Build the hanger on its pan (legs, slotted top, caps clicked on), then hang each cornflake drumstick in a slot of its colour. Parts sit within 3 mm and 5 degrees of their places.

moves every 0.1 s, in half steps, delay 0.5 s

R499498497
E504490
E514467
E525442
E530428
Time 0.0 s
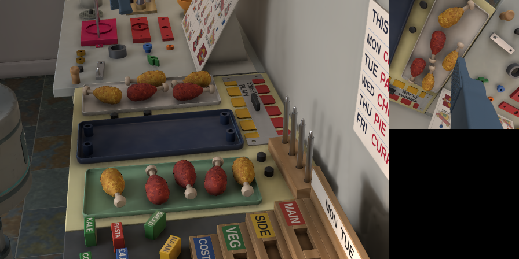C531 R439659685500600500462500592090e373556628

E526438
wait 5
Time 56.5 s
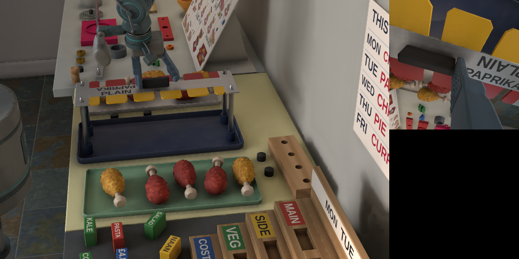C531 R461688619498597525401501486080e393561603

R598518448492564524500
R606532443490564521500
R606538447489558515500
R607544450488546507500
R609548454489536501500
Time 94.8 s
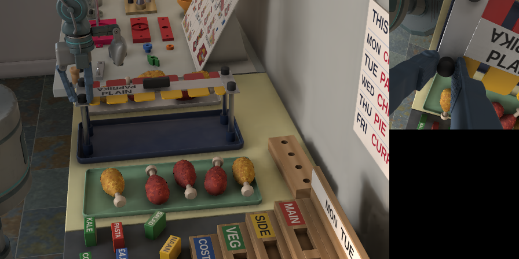C531 R427690602500600500598500522022e368551603

hold
R500484502
R502470500500500500532
R507456495
R513456487498500500500
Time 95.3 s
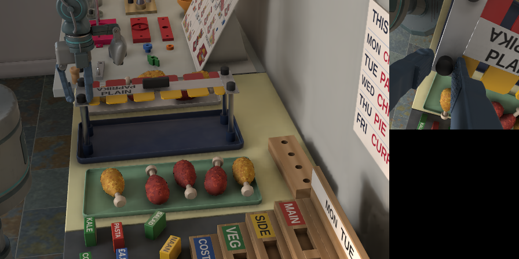C531 R427689602500600500598500522029e367551603

R532484468494500499500
R551522448492500498500
R569554431490500498500
R579564421490498498500
R582566416489498495500
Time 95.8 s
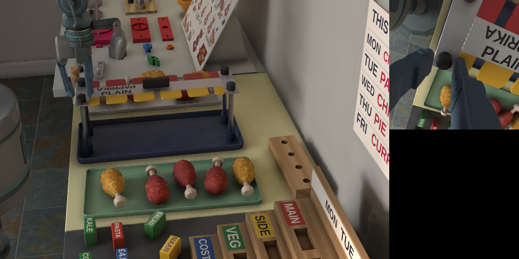C531 R428684601500600500598500522033e363550603

R586560413487500495500
R588552412485500494500
R590544410485500494500
R593536409485498494500
R593528409485498494500
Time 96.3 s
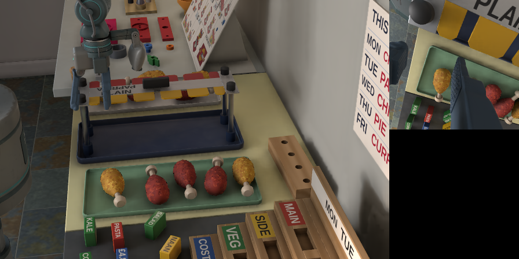C531 R442690588501600494597501522061e379555599

R586528415487500495500
R571534428489500495500
R544538455
R519534480
R503518497497500497500
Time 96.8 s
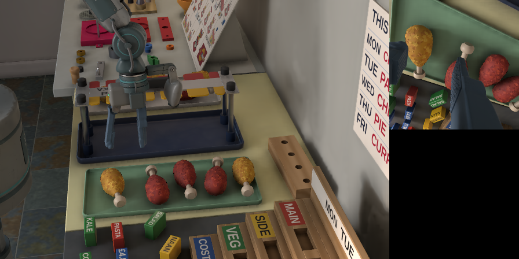C531 R465704565503599483597500523061e402568590

hold
hold
hold
R500506500
R498518500
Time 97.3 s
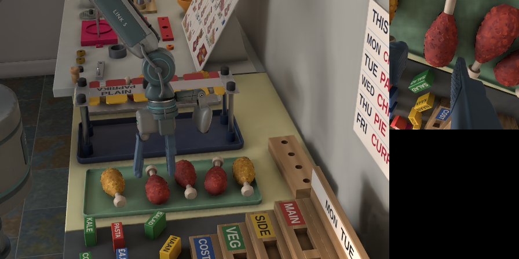C531 R480713550505597477597500523061e415580583

R498534501
R496544501
R496540501
R494526501500500500485
R494510501
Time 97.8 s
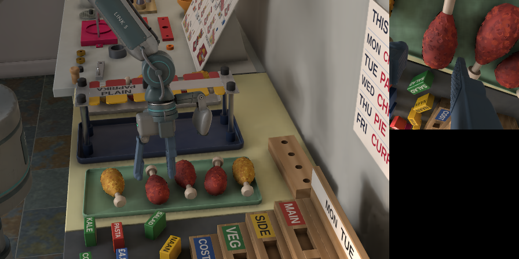C531 R480714550506597476597500523061e416581583

hold
hold
hold
hold
R498500500500500498495
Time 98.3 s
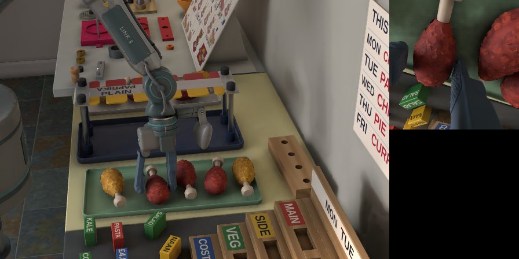C531 R480724550506597476597500523058e420586581

hold
hold
R498486501
R498466501498498500500
R503432507494492501500
R509404514487482501500
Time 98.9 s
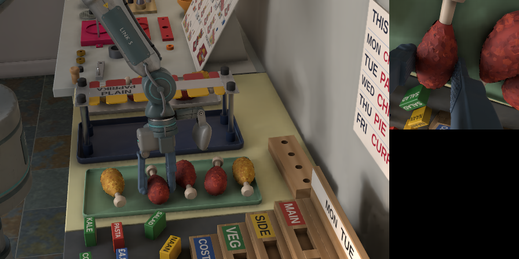C531 R480724550506597476597500523050e420586581

R521388530476464504500
R531386543464450510500
R531398564457442517500
R525410580455438524500
R513424597458438531500
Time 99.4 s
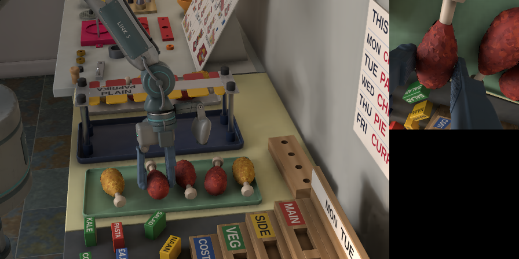C531 R480718550507596474597500525050e417582583

R504432606459442538500
R497440616463446544500
R493446618465448547500
R489450620468452549500
R487454621468456554500
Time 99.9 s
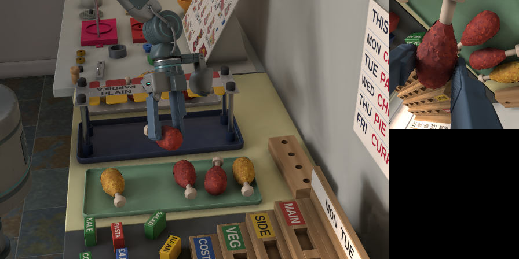C531 R487692563513586451576523560050e409572599

R486458624469456555500
R489464624470456558500
R491474620471456560500
R494486612472456562500
R498502604471456561500
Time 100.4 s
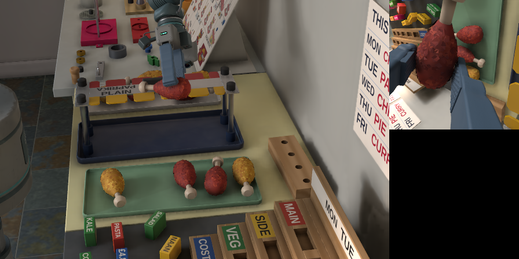C531 R487677592512571431525566571050e407572619

R501516595472454560500
R507534583471452560500
R513552572472452560500
R521576556471450557500
R525594543470450555500
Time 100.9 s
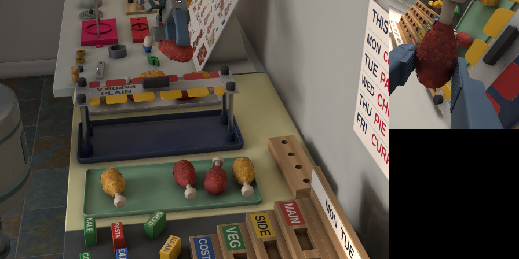C531 R484669623510556418461578548050e409580639

R530606527465450552500
R531610514463452551500
R531598490466460543500
R527578471473468535500
R520546459483482521500
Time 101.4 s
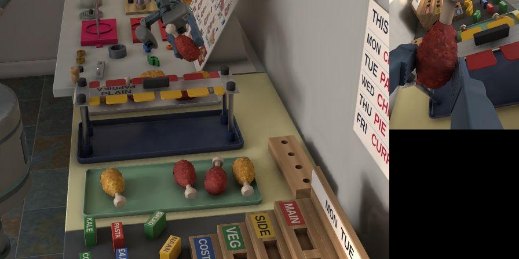C531 R488683646522539411411546498050e414602659

R511520461492492510500
R504502476
hold
hold
hold
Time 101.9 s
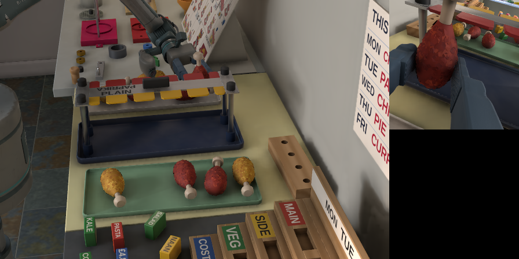C531 R495706647540526412408506461050e419619664

hold
hold
R498496495
hold
hold
hold
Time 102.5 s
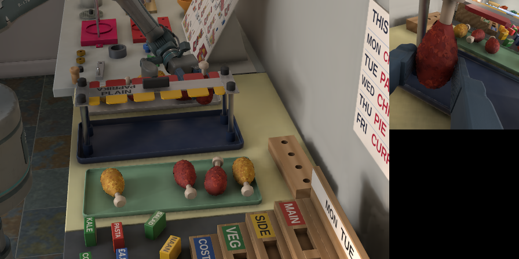C531 R497708642541524412410500457050e421620662

R501498485
R503498468
R505498455
R504496457
R502500465
R501502476
R500502487
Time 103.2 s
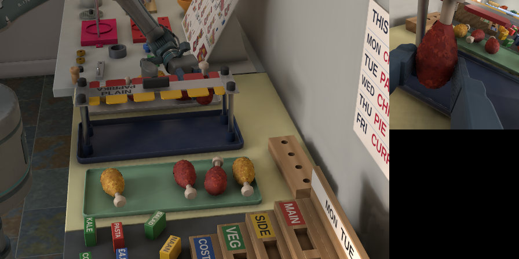C531 R497709640541524412410500457050e422619660

hold
hold
hold
R499498497501500498510
R499498497501500498508
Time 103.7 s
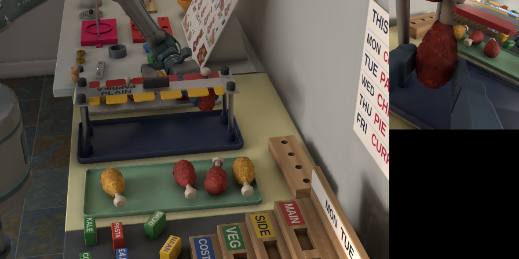C531 R498709632542524412410500457050e424617657

hold
hold
hold
hold
hold
hold
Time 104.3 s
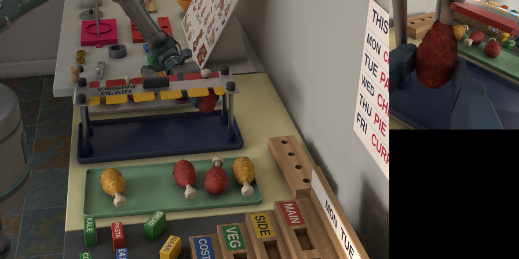C531 R498709631542524412410501457054e424617657

R496496500
R492496503
R484498521
R473498543502500501503
R462496568511506494500
R454494582526514488500
R453492577543528481500
R456490561555542476500
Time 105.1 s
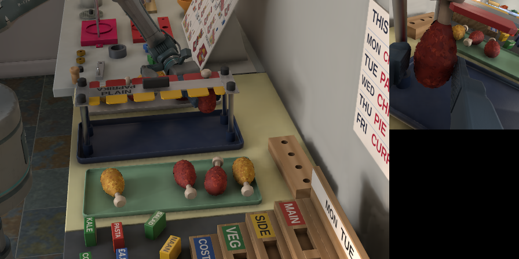C531 R498709632542524412410501457058e424617657

R455490547560552475500
R450494544562556480500
R439494541563558486500
R430496541562560493500
R421500543560562500500
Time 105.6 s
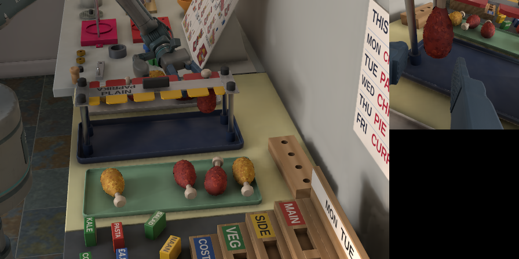C531 R488709648536535414407514467061e417614664

R417504548558564504500
R418508553548570506500
R419512556539576510500
R427518559528576515500
R437518557518570515500
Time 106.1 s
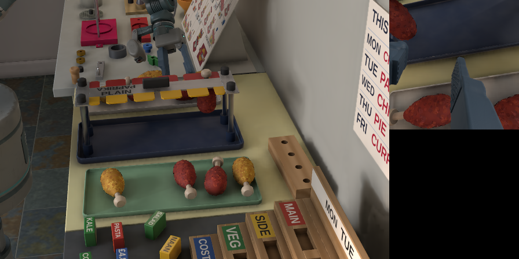C531 R475708660506574433409531526061e413599658

R452516543510552514500
R469512524506532510500
R485506509504516506500
R493500502501506503500
R499498497
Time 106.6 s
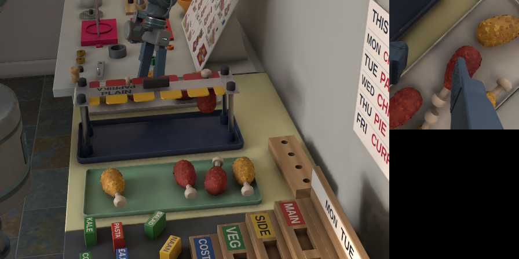C531 R455711675472592472442507581061e412591651

hold
hold
hold
R499506497
R499516497
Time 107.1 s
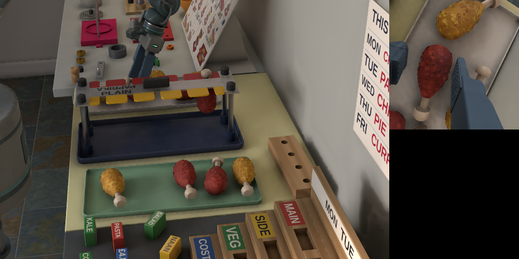C531 R448714681460590485466500594061e414593650

R499534497
R501546498
R501542498
R499526497500500500485
R499510496
hold
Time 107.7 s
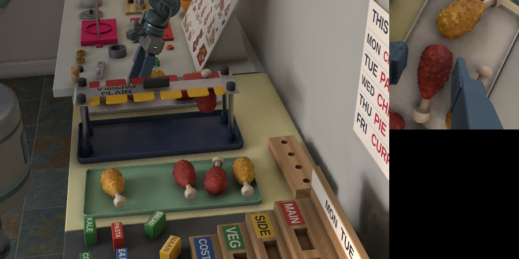C531 R448716681460590485466500594061e414594651

hold
hold
hold
hold
R499498497502500501494
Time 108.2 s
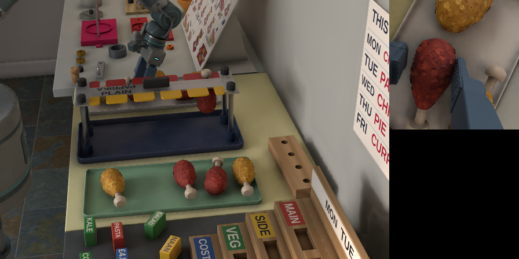C531 R448724681459590485465500594059e417600652

hold
hold
R498484499
R499470497499500497500
R508454490493506491500
R518450481483514483500
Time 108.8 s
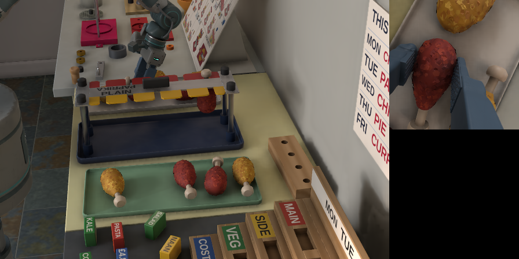C531 R448724681459590485466500594050e417600652

R534468467470524471500
R547494457460534458500
R557508450457538449500
R557506449459538444500
R558500448462538440500
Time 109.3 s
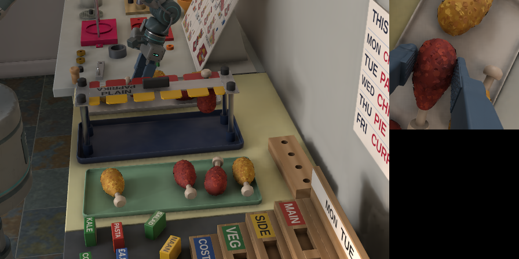C531 R449720680461591485467502594050e416596651

R559494450465538436500
R558488451470538434500
R557484453473536432500
R556482457476532430500
R554482462477530430500
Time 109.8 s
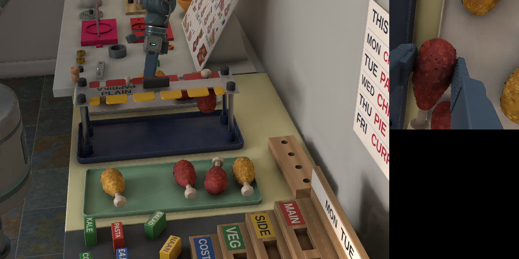C531 R461717670487592463502538593050e412593653

R554482468480528428500
R553482471483526426500
R549482466485520429500
R543482458489514438500
R530486456494508459500
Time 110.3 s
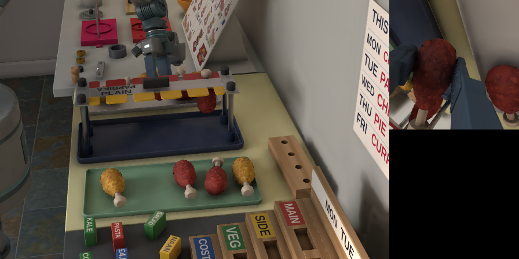C531 R476715658520577440555542572050e411596657

R515492460498504480500
R504496476499502494500
hold
R498498499
hold
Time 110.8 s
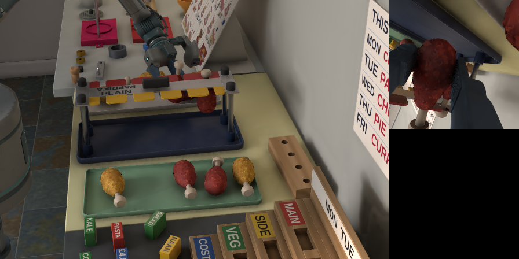C531 R489711650544549425584507553050e414605661

R499498494
R501498484
R502496471
R505498458
R505498454
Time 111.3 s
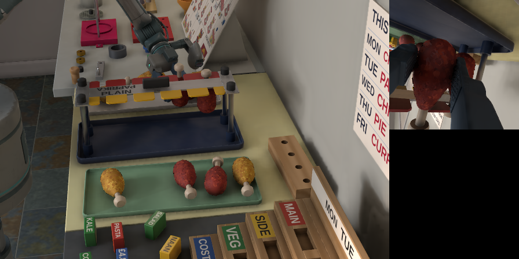C531 R491710645547544423586500552050e416605660

R504500463
R501502475
R498500487
R499498494
hold
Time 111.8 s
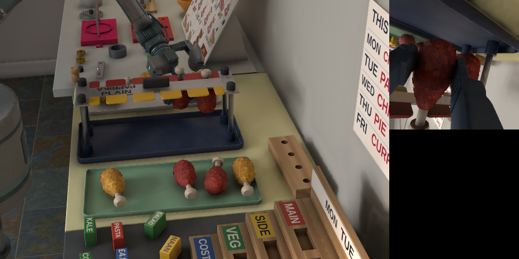C531 R492710641547544423586500552050e417604657

hold
R498498499500500500510
R498498499500500500508
hold
hold
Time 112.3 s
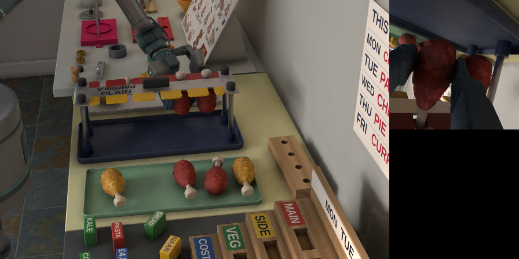C531 R493711635547544423586500552050e418603654

hold
hold
hold
hold
R500498500
R500498504
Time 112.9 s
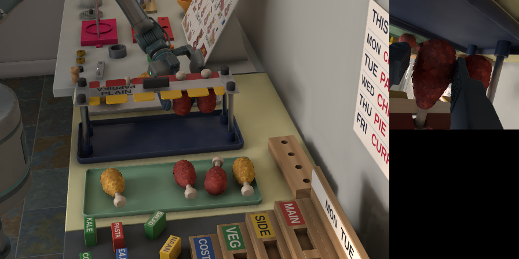C531 R493711635546544423586500552058e418604655

R491498518
R480496532500500500503
R472496541501498506500
R471494543505496515500
R474492540510494535500
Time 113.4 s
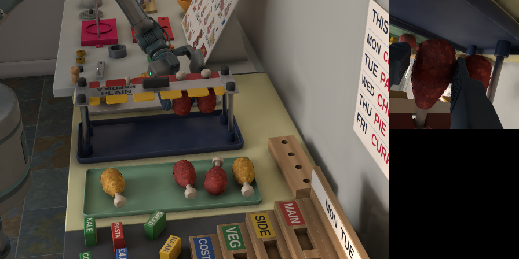C531 R493711635546544423586500552058e418604655

R476488537517488555500
R485486538524480564500
R494486541528474563500
R507486545530468558500
R513486549533462553500
